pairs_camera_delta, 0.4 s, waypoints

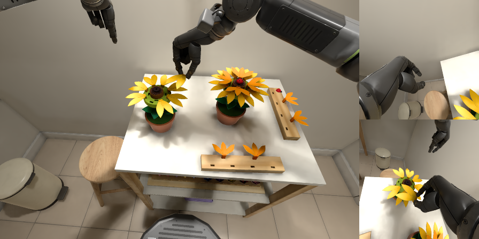R 14 -134 480, -8 69 72, -80 -48 37, 2, tips 15 34 124, 16 58 126, 7 43 73, -10 40 64, -21 39 58. L -211 -270 542, 1 61 80, 27 76 -58, 8, tips 15 -31 125, 16 -63 125, 7 -44 74, -10 -41 66, -21 -39 59. Base. Head 5 49. Camera 1359, 0 -61 -79

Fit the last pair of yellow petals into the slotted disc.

R: position x=-80 y=+35 z=+15 rotation rx=-0.3 ry=-6.2 rz=-7.0 grip=-2 thumb thumb_x=+0 thumb_y=+2 thumb_z=+0 index index_x=+0 index_y=-2 index_z=+0 middle middle_x=+0 middle_y=+0 middle_z=+0 ring ring_x=+0 ring_y=+0 ring_z=+0 little little_x=+0 little_y=+0 little_z=+0 | L: position x=+0 y=+0 z=+1 rotation rx=-0.1 ry=+0.0 rz=+0.0 grip=-1 thumb thumb_x=+0 thumb_y=+0 thumb_z=+0 index index_x=+0 index_y=+0 index_z=+0 middle middle_x=+0 middle_y=+0 middle_z=+0 ring ring_x=+0 ring_y=+0 ring_z=-1 little little_x=+0 little_y=+0 little_z=+0 | base forward=+0 left=+0 turn_left=+0.0
